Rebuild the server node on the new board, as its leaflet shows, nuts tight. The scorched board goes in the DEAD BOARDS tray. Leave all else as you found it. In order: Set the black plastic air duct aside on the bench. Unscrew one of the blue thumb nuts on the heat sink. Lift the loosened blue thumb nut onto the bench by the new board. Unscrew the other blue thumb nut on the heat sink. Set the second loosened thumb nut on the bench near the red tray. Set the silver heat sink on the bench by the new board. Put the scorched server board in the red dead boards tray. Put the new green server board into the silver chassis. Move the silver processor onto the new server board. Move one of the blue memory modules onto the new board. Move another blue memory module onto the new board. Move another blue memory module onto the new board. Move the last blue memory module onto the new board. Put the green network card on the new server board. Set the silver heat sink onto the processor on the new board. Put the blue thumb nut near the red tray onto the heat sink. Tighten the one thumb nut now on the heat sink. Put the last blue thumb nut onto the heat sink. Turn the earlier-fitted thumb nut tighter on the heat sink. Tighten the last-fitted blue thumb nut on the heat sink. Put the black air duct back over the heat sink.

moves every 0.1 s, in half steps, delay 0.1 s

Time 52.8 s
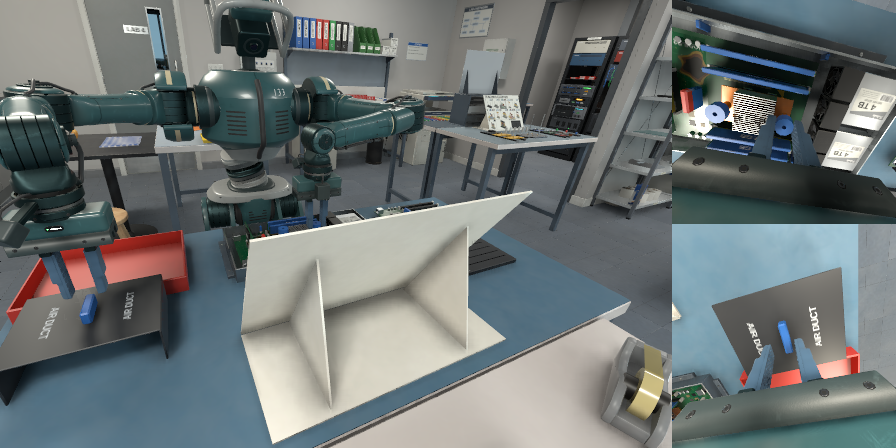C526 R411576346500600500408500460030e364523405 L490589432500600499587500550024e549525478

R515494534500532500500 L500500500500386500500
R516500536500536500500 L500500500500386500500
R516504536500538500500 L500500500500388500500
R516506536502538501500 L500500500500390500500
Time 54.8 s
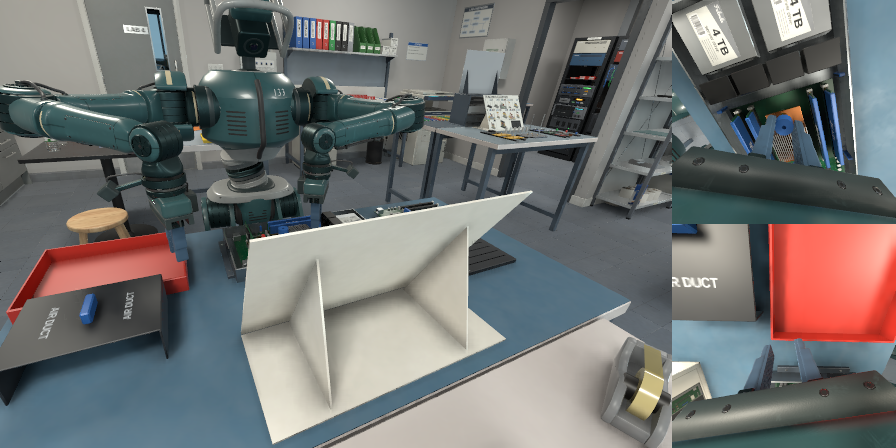C526 R427584385500600500436500576030e355523408 L490589432500600499501499400024e549525478

L500500500500470500500
hold
hold
L500500500500500500510
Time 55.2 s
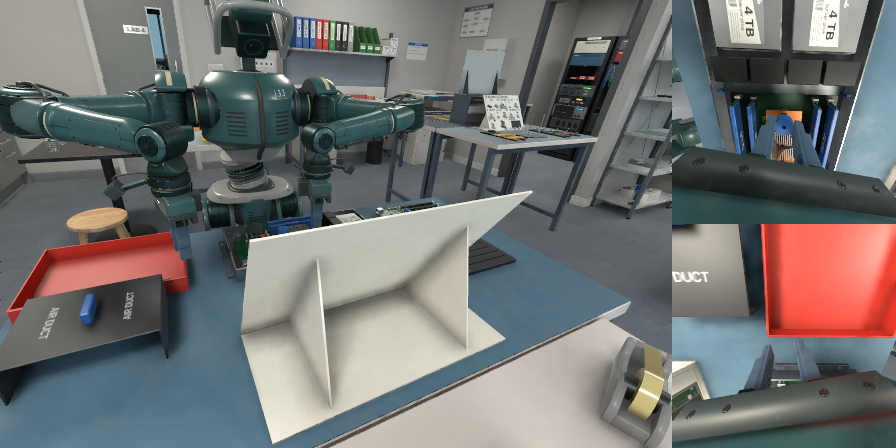C526 R428585387500600500436500577030e355524408 L490589432500600499524499403024e549524478

hold
hold
hold
L500500500500504500500
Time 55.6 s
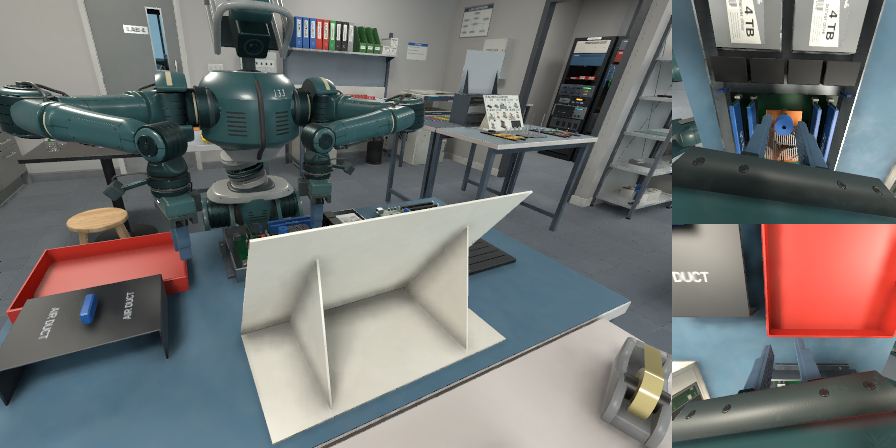C526 R428585387500600500436500577030e355524408 L490589432500600499524499403034e549524478

L500500500500538500500
L500500500500582500500
L500500500500606500500
L500500500500612500500
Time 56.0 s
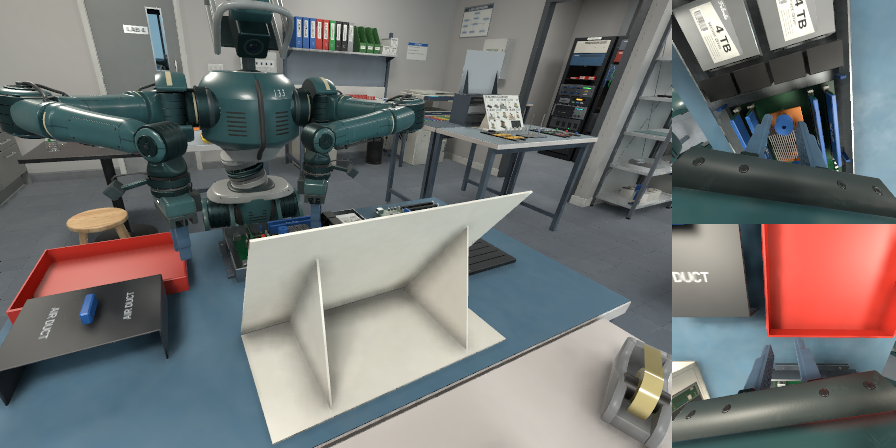C526 R428585387500600500436500577030e355524408 L490589432500600499484499401034e549525478

L500500500500612500500e500498500
L500500500500614500500
L500500500500614500500
L500500500500614500500
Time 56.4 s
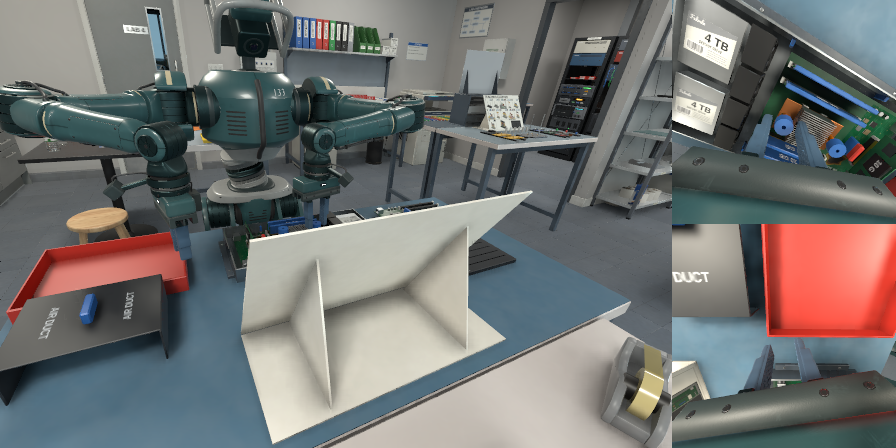C526 R428585387500600500436500577030e355524408 L490589432500600499416500446034e549525478

L500500500500610500500e500494500
L500500500500612500500
L500500500500612500500
L500500500500612500500
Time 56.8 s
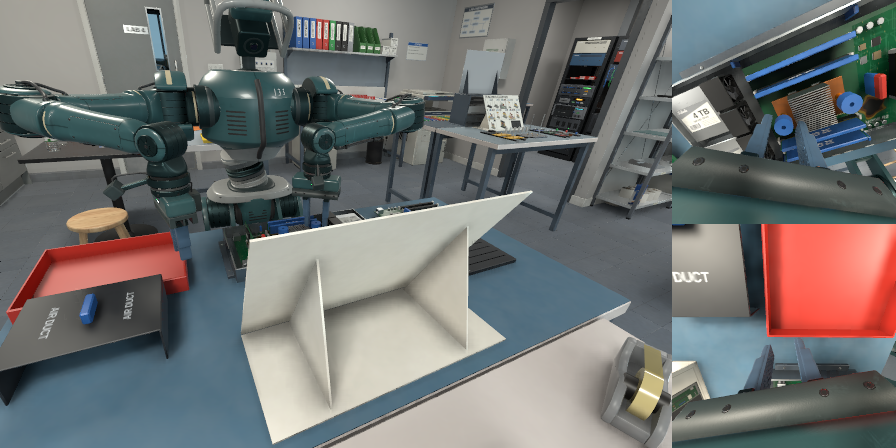C526 R428585387500600500436500577030e355524408 L490589432500600499401501516034e549525478

L500500500500612500500
L500500500500614500500
L500500500500612500500e500496500
L500500500500612500500
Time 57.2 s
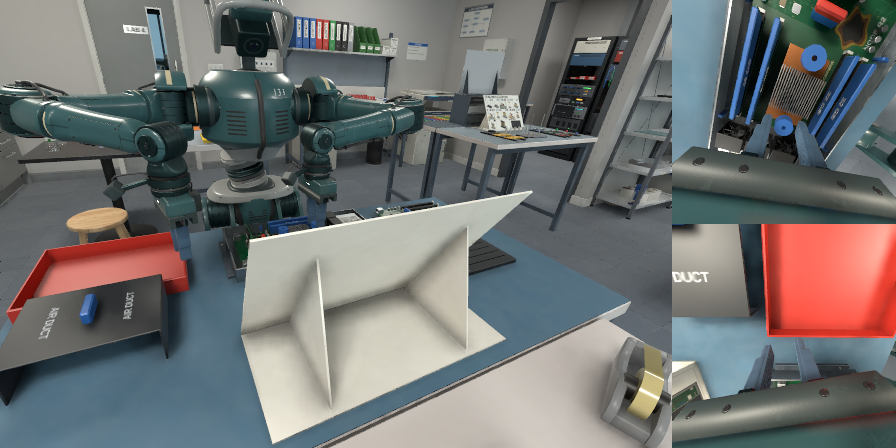C526 R428585387500600500436500577030e355524408 L490589432501600499455501589034e549525478

R500500500 L500500500500612500500
L500500500500614500500
L500500500500612500500
L500500500500612500500
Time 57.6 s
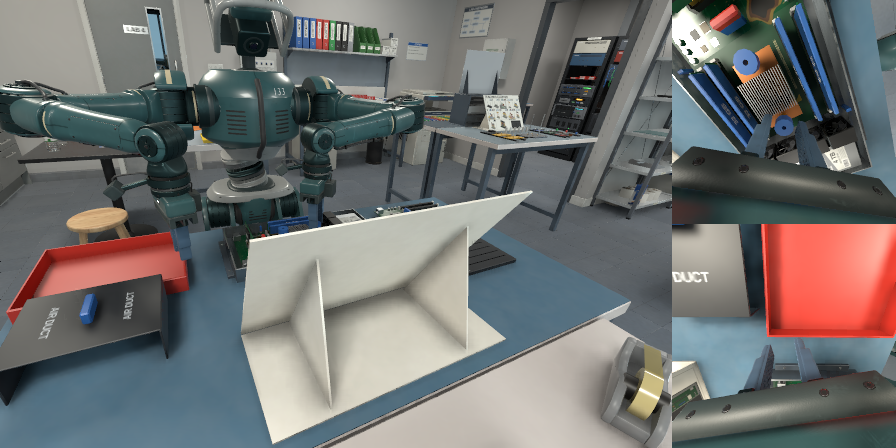C526 R428585387500600500436500577030e355523408 L490589432501600498536501593034e549525478

L500500500500612500500e498492499
L500500500500612500500
L500500500500612500500
L500500500502612501500
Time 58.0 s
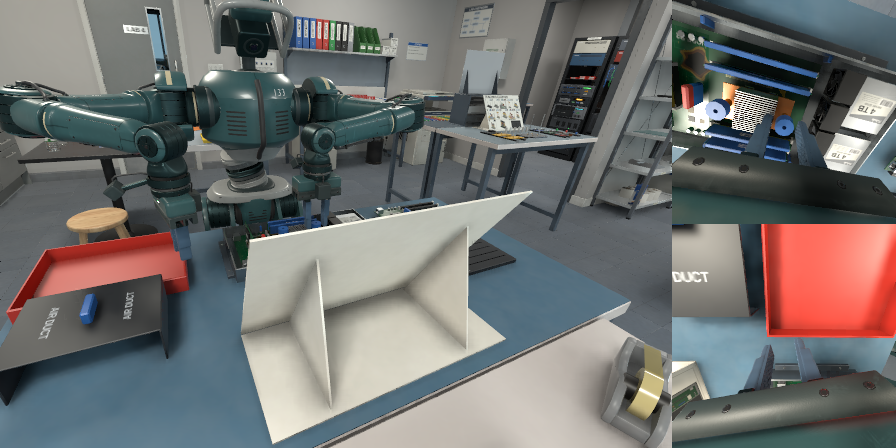C526 R428585387500600500436500577030e355524408 L490589432500600498593500536034e549525478

L500500500500612500500
L500500500500610500500
L500500500500574500500
L500500500500530500500
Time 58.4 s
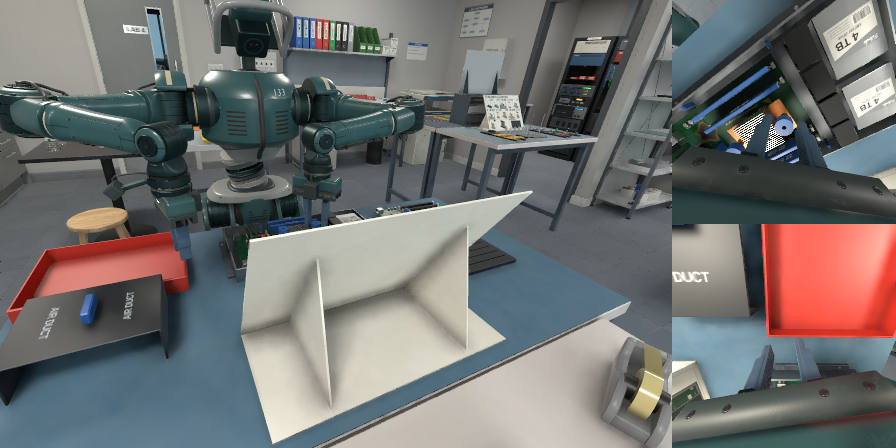C526 R428585387500600500436500577030e355524408 L490589432500600499591500458034e549525478

hold
hold
L500500500501500498485
hold
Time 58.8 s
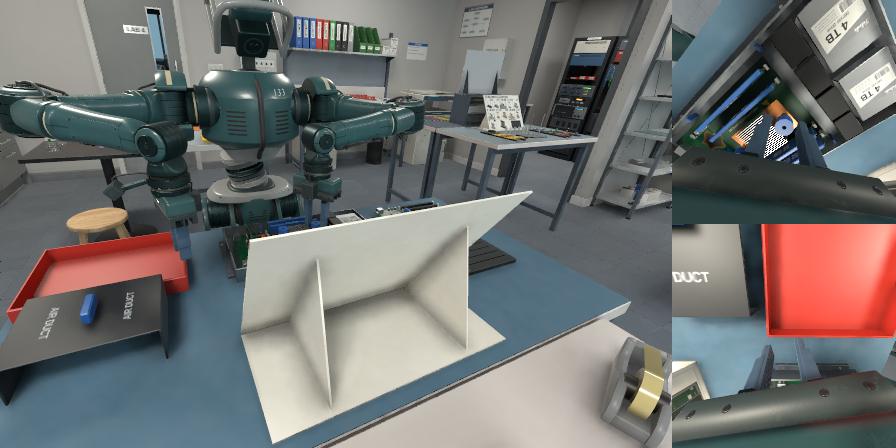C526 R428585387500600500436500577030e355524408 L490589432500600499588499452033e549526478

L500500500500500500500
hold
L500500500500482500500
L500500500500440500493e500494500
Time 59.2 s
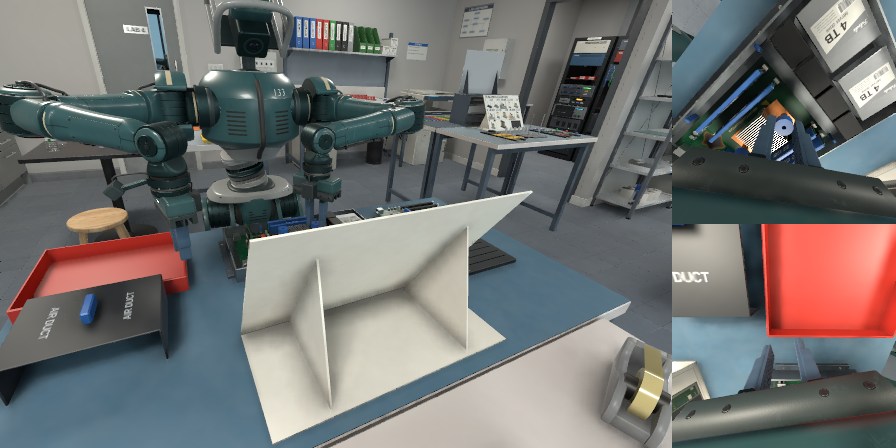C526 R428585387500600500436500577030e355524408 L490589432501600499588499452024e549526478

L500500500500404500504
L500500500500390500500
L500500500500388500500
L500500500500388500500
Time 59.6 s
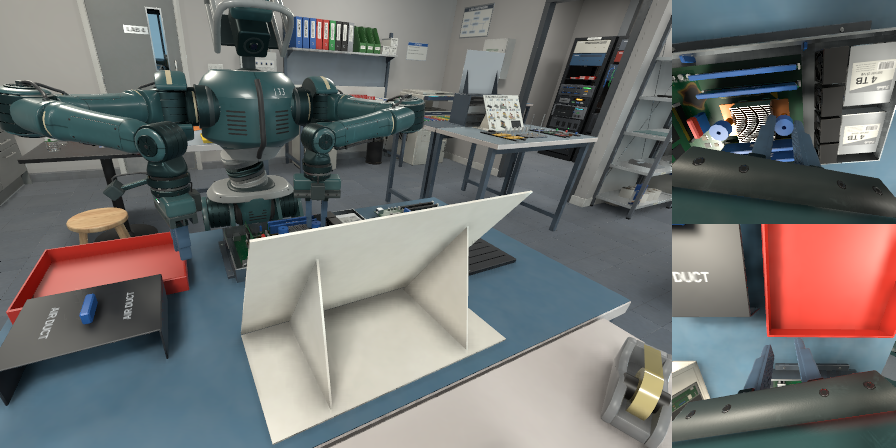C526 R428585387500600500436500577030e355523408 L490589432500600499598500521024e549525478

L500500500500388500500e500498500
L500500500500386500500
L500500500500386500500
L500500500500388500500
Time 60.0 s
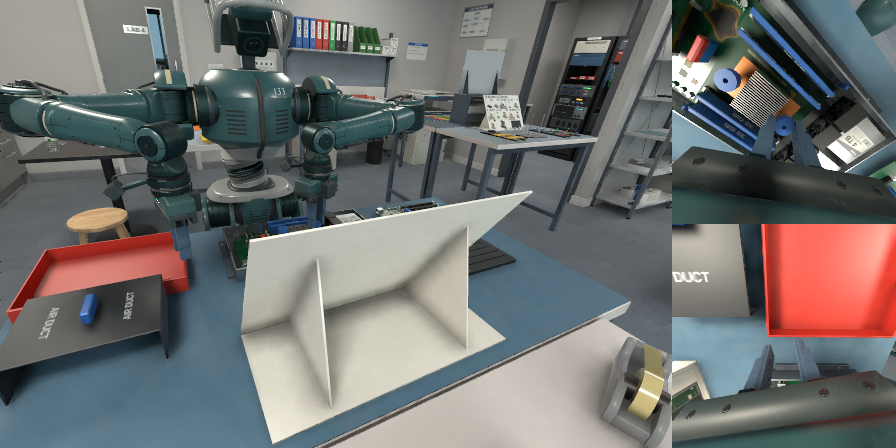C526 R428585387500600500436500577030e355523408 L490589432500600499550501587024e549525478

L500500500500388500500e498492499
L500500500500388500500
L500500500500388500500
L500500500500386500500
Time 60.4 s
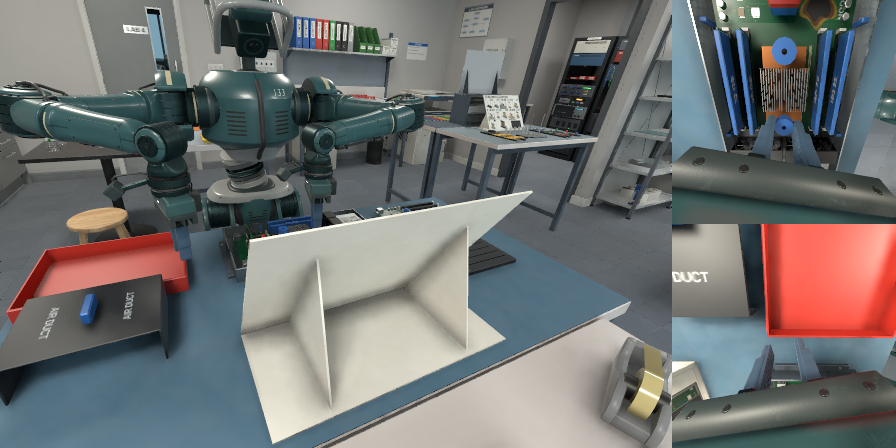C526 R428585387500600500436500577030e355524408 L490589432500600499479501598024e549524478

L500500500500388500500
L500500500500388500500
L500500500500386500500
L500500500500386500500
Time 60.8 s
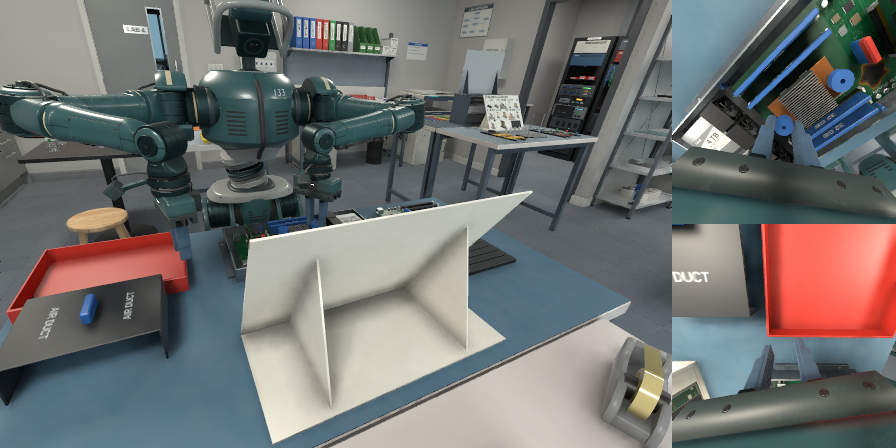C526 R428585387500600500436500577030e355524408 L490589432500600499408501540024e549525478

L500500500500388500500
L500500500500388500500e500496500
L500500500500388500500
L500500500500388500500
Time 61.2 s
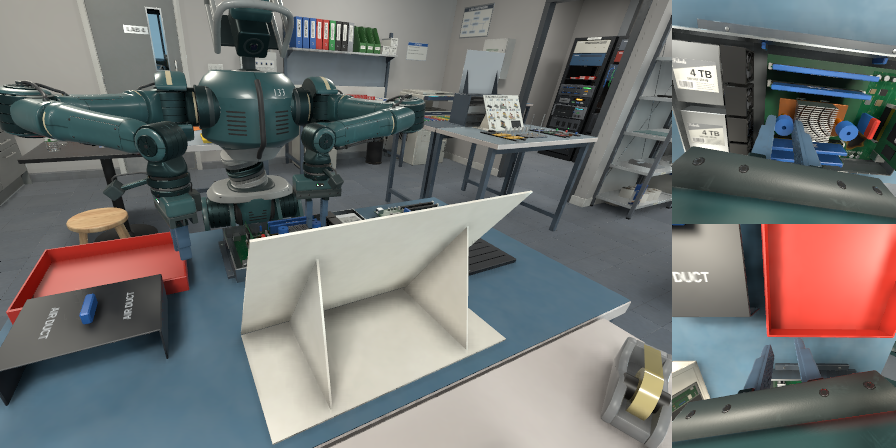C526 R428585387500600500436500577030e355524408 L490588432500600499409500459024e549525478

L500500500500388500500
L500500500500388500500e500496500
L500500500500388500500
L500500500500388500500
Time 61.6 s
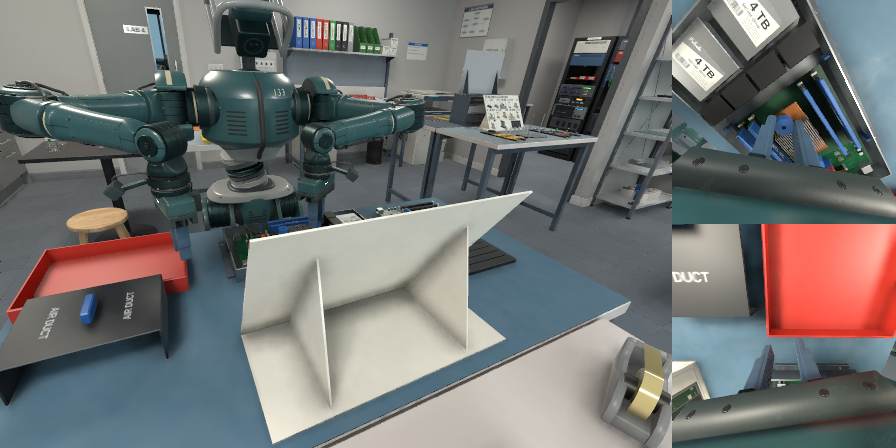C526 R428585387500600500436500577030e355524408 L490588432500600499460499408024e549525478

L500500500500404500500
L500500500500446500500
hold
hold
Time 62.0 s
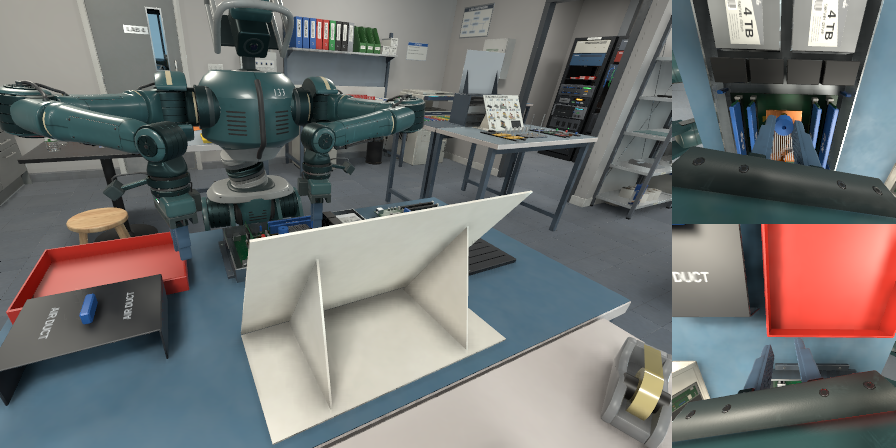C526 R428585387500600500436500577030e355524408 L490588432501600499524499403024e549525478

L500500500500500500510
L500500500500500500509
hold
hold
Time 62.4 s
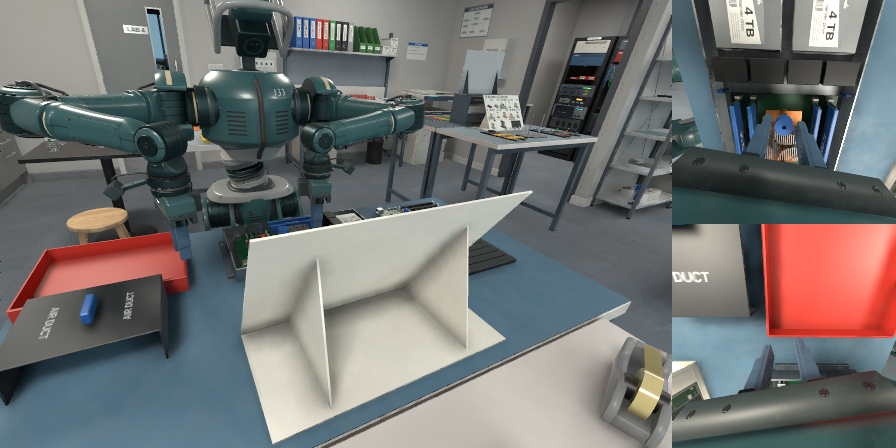C526 R428585387500600500436500577030e355524408 L490588432501600499524499403033e549525478

L500500500500504500500
L500500500500538500500
L500500500500582500500e500498500
L500500500500606500500
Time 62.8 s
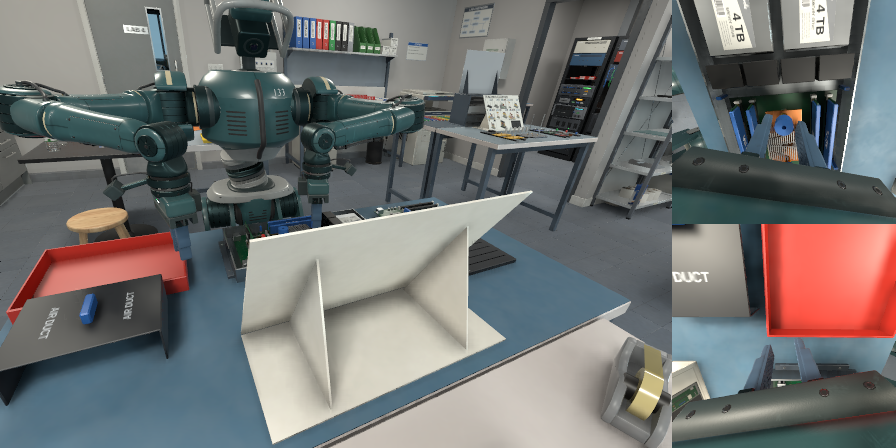C526 R428585387500600500436500577030e355524408 L490588432501600499504499400033e549525478

L500500500500612500500
L500500500500612500500
L500500500500612500500e498494499
L500500500500612500500
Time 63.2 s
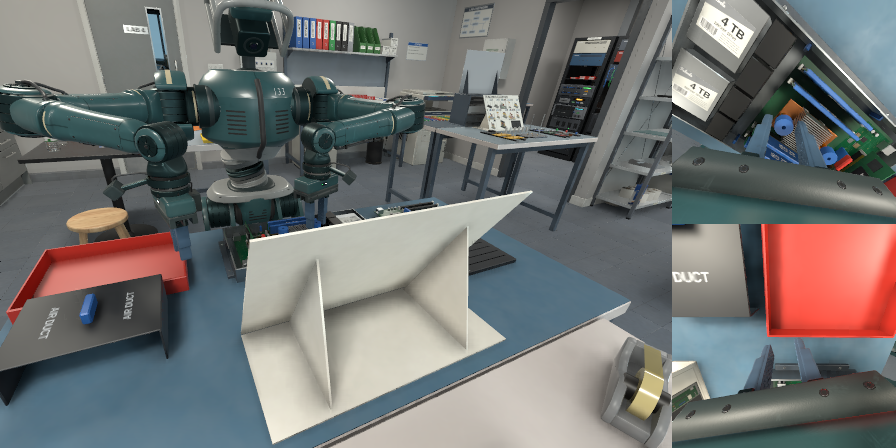C526 R428585387500600500436500577030e355523408 L490588432500600499429499429033e549525478

L500500500500614500500
L500500500500612500500
L500500500500612500500
L500500500500612500500
